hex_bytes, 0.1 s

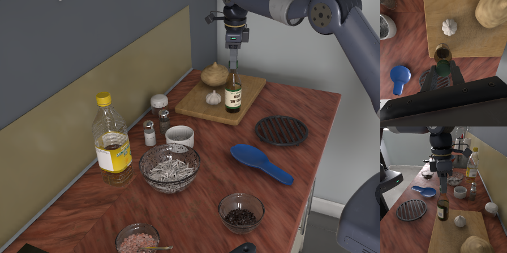R 117 554 1199, -1 100 3, 17 -3 99, 29. Camera 757, -3 55 83, 100 5 0

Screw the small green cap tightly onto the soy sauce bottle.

80080A7C18008008008B3
